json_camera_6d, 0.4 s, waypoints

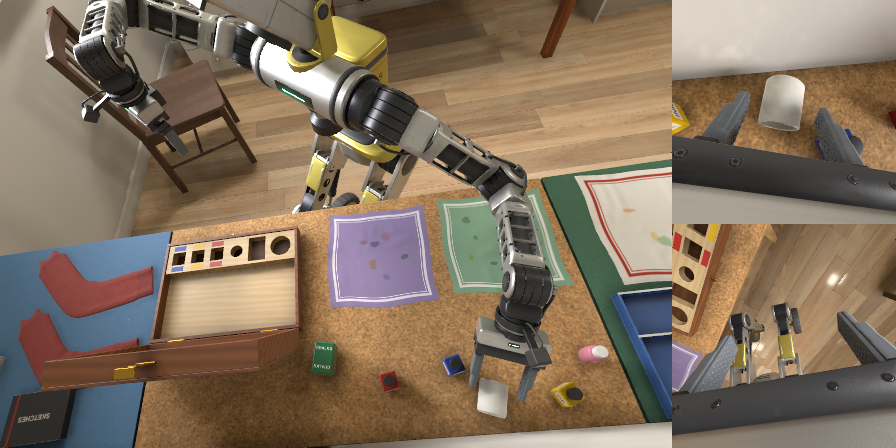R -387 -198 797, 16 47 87, -73 -53 42, 110. L 296 297 633, -8 94 32, -95 -17 26, 72. Base. Camera 793, -16 -47 -87
{"right": {"position": [-0.387, -0.198, 0.797], "rotation": [-0.661, 0.704, -0.260, -0.734, -0.533, 0.421], "gripper": 0.110}, "left": {"position": [0.296, 0.297, 0.633], "rotation": [-0.305, 0.281, -0.910, -0.949, -0.173, 0.264], "gripper": 0.072}, "base": [0.000, 0.000, 0.000]}

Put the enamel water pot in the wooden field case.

{"right": {"position": [-0.388, -0.199, 0.797], "rotation": [-0.661, 0.704, -0.260, -0.734, -0.533, 0.421], "gripper": 0.110}, "left": {"position": [0.301, 0.311, 0.659], "rotation": [-0.310, 0.283, -0.908, -0.947, -0.173, 0.270], "gripper": 0.072}, "base": [0.000, 0.000, 0.000]}
